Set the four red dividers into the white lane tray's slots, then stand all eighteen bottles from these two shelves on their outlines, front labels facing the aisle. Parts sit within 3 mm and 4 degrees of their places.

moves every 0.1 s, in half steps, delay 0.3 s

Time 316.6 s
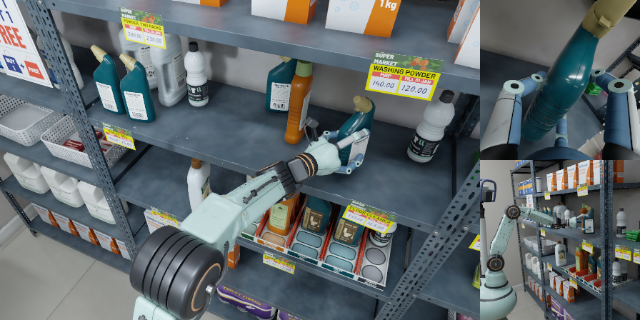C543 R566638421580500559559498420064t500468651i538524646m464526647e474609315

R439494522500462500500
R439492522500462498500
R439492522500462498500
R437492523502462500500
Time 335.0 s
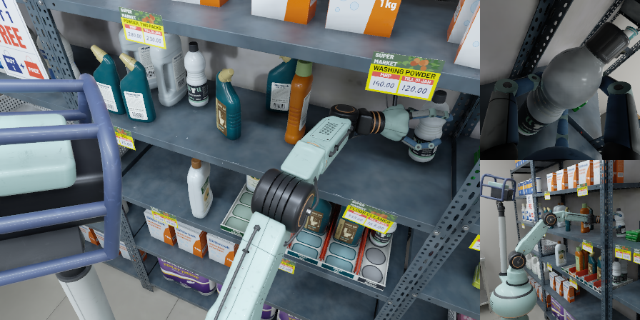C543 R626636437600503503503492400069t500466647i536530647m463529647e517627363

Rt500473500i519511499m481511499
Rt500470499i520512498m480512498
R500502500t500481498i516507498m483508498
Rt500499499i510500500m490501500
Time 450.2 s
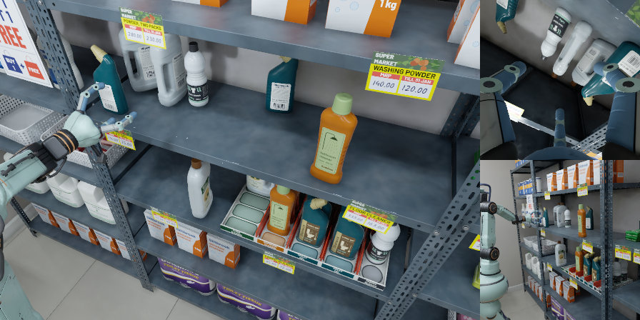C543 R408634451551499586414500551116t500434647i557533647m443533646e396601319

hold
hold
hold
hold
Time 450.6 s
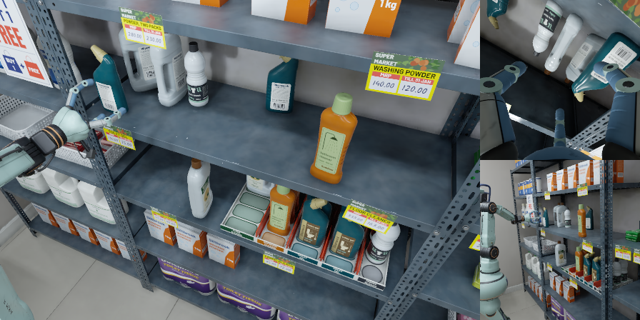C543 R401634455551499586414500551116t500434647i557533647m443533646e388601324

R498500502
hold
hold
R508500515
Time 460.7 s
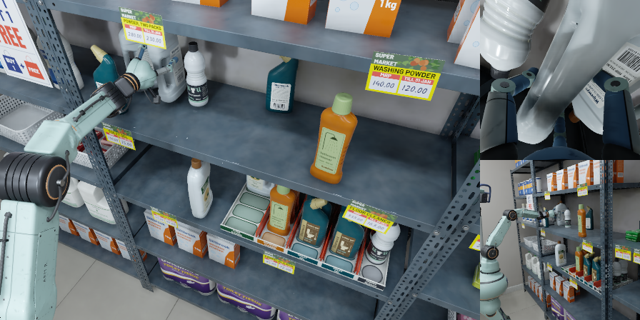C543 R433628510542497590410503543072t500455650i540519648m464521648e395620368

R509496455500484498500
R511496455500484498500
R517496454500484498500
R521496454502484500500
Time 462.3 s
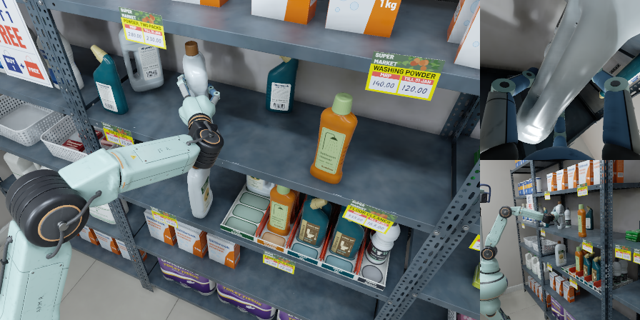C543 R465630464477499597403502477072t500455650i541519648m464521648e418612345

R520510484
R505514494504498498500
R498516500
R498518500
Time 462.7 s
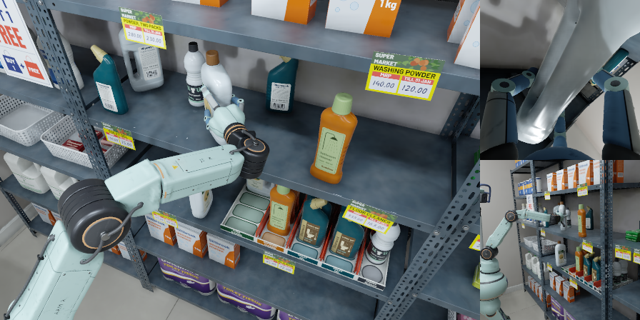C543 R479632454461500592408501461072t500455650i541519648m464521648e432621348

R500514500
hold
hold
hold
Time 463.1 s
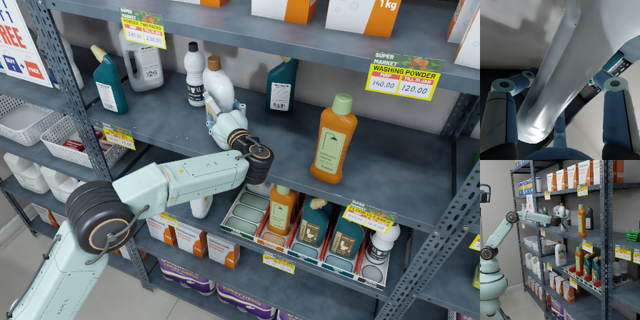C543 R479635454460499592408503460072t500454650i540518648m463520648e434622348

hold
hold
hold
Rt500492499i516509500m485508500
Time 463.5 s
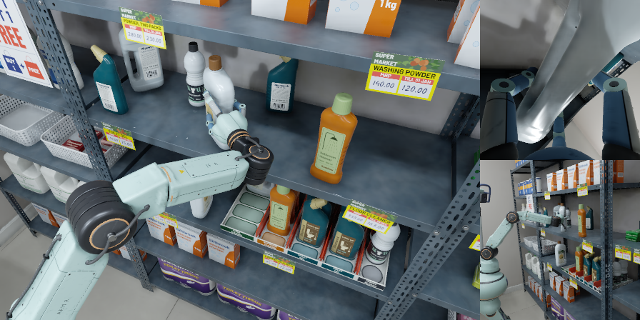C543 R479635454460499592408504460072t500454650i538519648m461519649e434622349

Rt500468495i521511499m480512499
Ri521511499m480512499
R500504498500500504500t500470492i520512496m481513496
Rt500500499i509507498m492507498
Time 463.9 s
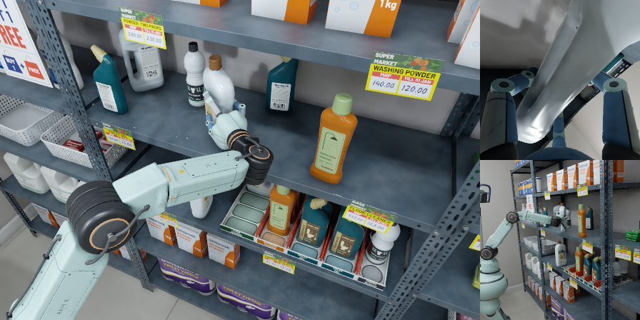C543 R479635454460499592408504460074t500453650i538520648m460519649e434622349

Rt500514501i502504499m498504499
Rt500518503m503501500
Rt500512501i497500500
Rt500506500m502500500
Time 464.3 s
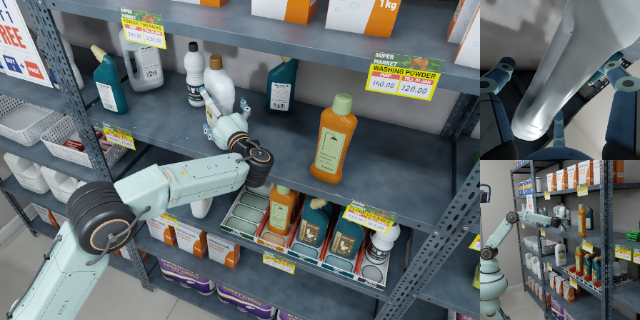C543 R479636453460498592408502460133t500420644i563534646m437534647e434623349

Rt500504500
Rt500503500
Rt500501500
hold
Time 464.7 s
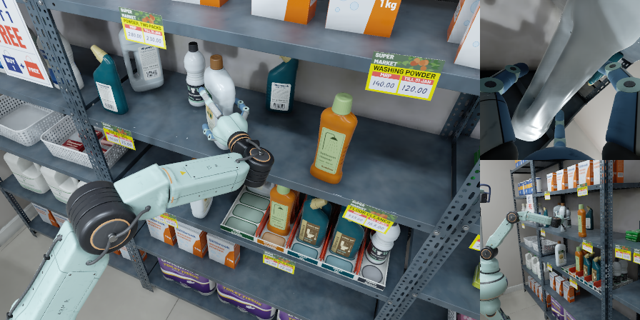C543 R479637454460498592408502460118t500439646i560534646m439535647e434623349

Rt500499500
R502502502
hold
hold
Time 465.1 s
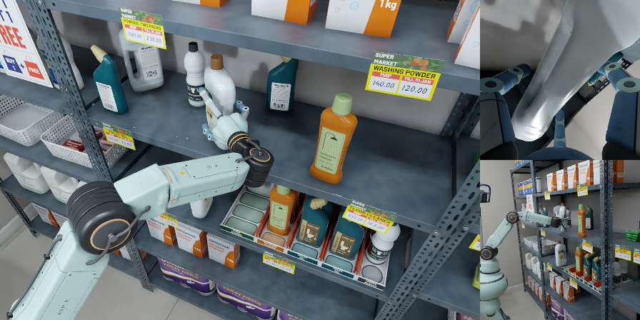C543 R479637454460498592408502460116t500441646i560534646m440535647e434623349

hold
R511500477t500496500i495498500m505497500
R521500452
R529500435i498499500m501499500
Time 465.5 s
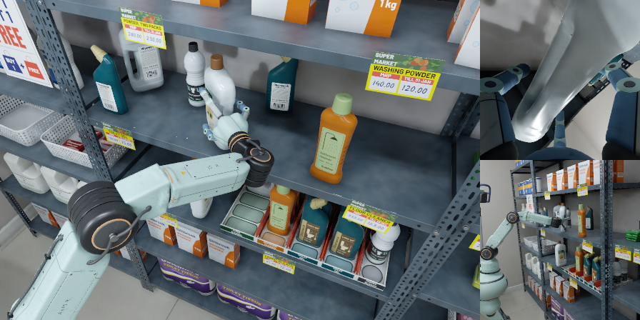C543 R480637454460498592408502460116t500440646i560534646m440535647e434623349

R529500435498500500500t500504500i494496501m506497501
R520500450495500506500t500499500i499499500m501500500
R510500467495502511500
R502500478492504519500
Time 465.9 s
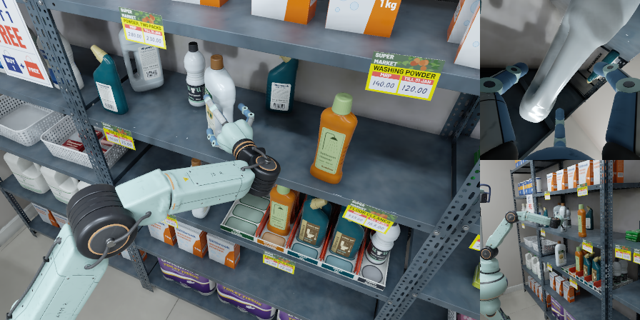C543 R484637445460498592408502460113t500437646i556533646m444532646e435622345

R498498484489504527500
R492498485487506531500
R487500489486508533500
R481500492488510533500
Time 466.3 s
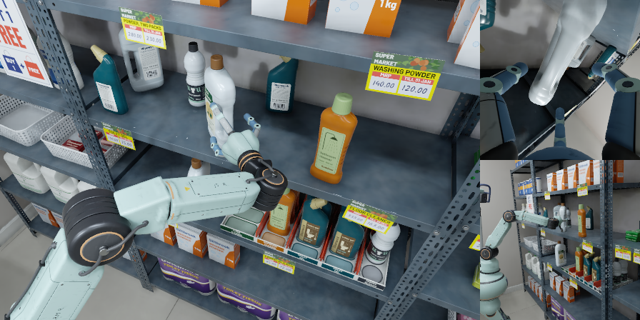C543 R486637436462499592408492462111t500436646i555532646m445532647e434619341

R478500496488512533500
R476500497488514533500
R474500499490514533500
R470498501492514533500
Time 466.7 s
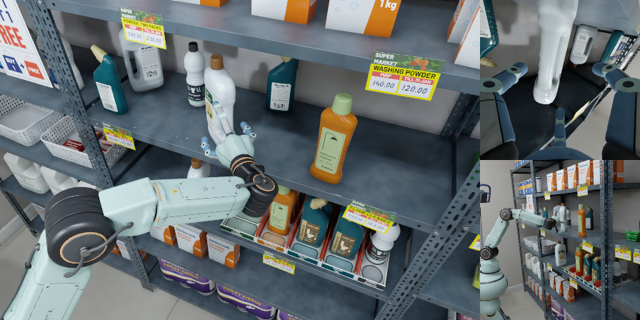C543 R484637434468499595411466470112t500436646i555532646m445532647e429615338

R469500505493516531500
R469500507492516533500
R469500509494514534500
R470500513494516534500
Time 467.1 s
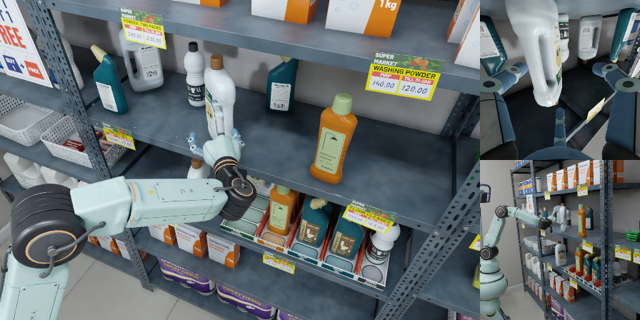C543 R478637434479498598420442482112t500436646i555532646m445532647e419609335

R470500517497516532500
R468500519499516532500
R470502521498516534500
R472500521500516534500
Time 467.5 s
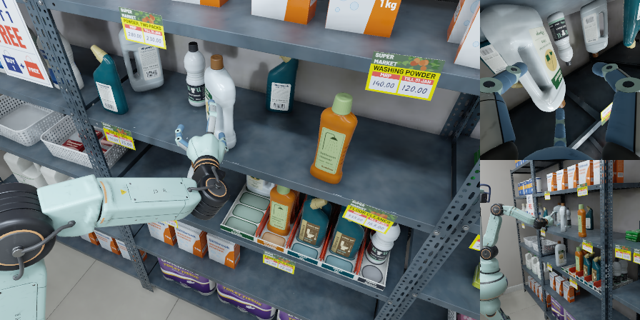C543 R472637436492499600437423494112t500436646i555532646m445532647e409605331

R474500521500516532500
R474502521500516532500
R476502521502514532500
R477502524504514535500
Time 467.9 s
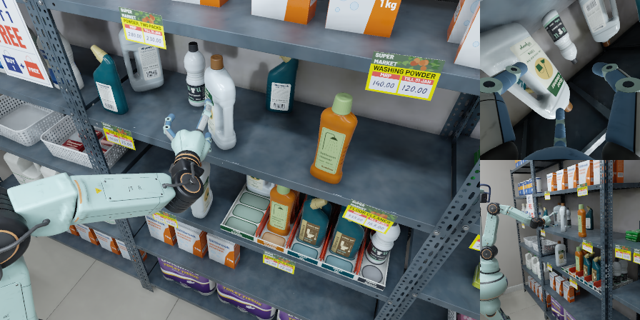C543 R466637440505499600458409501112t500436646i555532646m445532647e401603328

R479502526506516535500
R479502526506516533500
R481502526506514533500
R483502526508514533500
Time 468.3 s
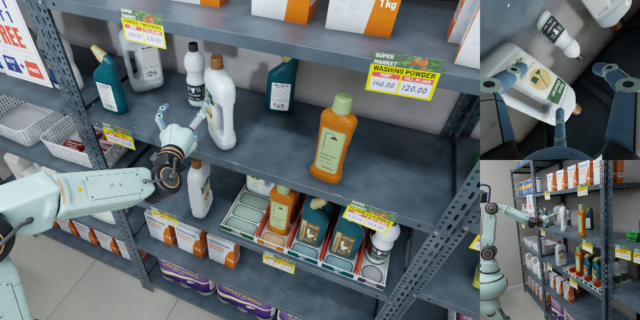C543 R461637445517499599483402502112t500436646i555532646m445532647e396602326

R483502526508516533500
R485502527511516531500
R485502527513514532500
R485502527513514532500
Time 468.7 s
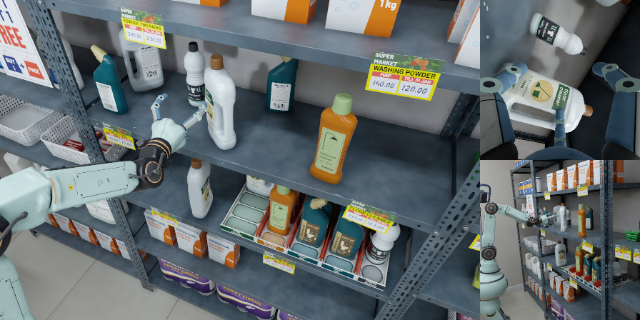C543 R457638451528499596509400496112t500436646i555532646m445532647e394602327

R485502527513514532500
R485502527513514530500
R485502529515516530500
R487502529517516530500
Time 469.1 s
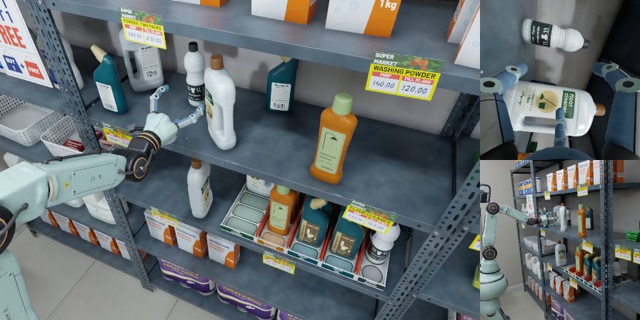C543 R454638457539499592532406485112t500436646i555532646m445532647e394602329

R487502527517514530500
R485504527517514530500
R485502527519514530500
R487502527519514528500
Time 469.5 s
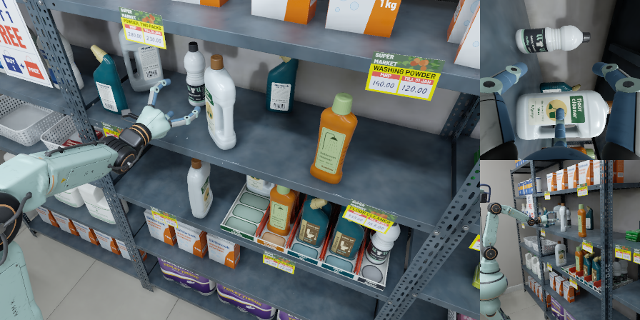C543 R451638463550499587550419470112t500436646i555532646m445532647e394603334

R487502527521516526500
R487502529521516526500
R487502529521514526500
R487502529523512527500
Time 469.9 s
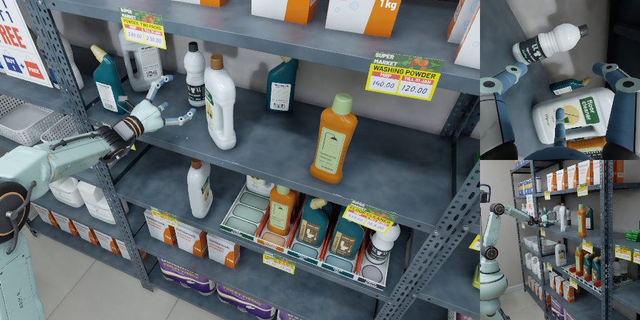C543 R448638469559500581563437454112t500436646i555532646m445532647e394605341

R489502527523512527500
R493502527523512525500
R495502530526512523500
R499502532526510523500
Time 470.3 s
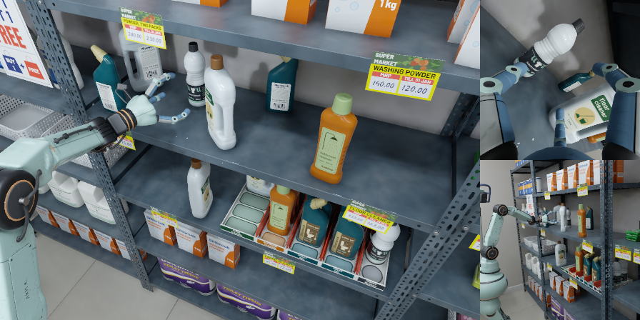C543 R445639475567499574568460438112t500436646i555532646m445532647e393608349

R503500530524506521500
R506500523518504516500
R506500517513502511500
hold
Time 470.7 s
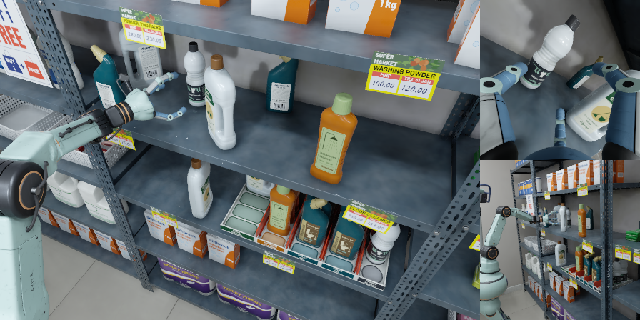C543 R445639482573499568567486427112t500436646i555532646m445532647e392612357

R502500502
R500500500500500500500
hold
hold
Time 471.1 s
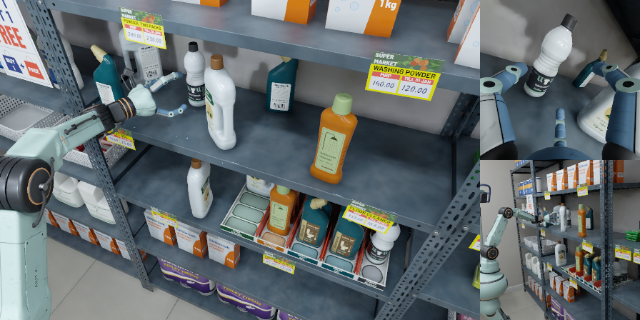C543 R446639485575499566566499425112t500436646i555532646m445532647e392615361

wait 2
R510500515
R521500532
R527500545500502500500
R533498550
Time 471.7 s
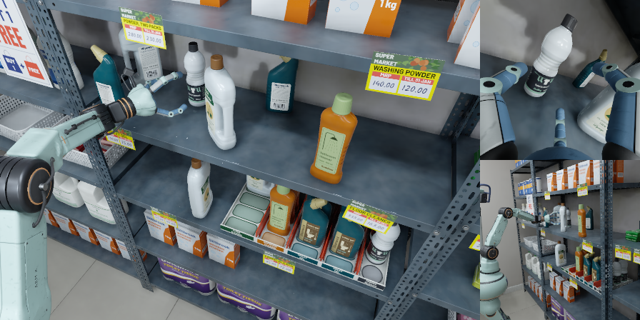C543 R446639486575499566566500425112t500436646i555532646m445532647e392615362

R535498548
R534498540500500500500
R535498534
R533500530
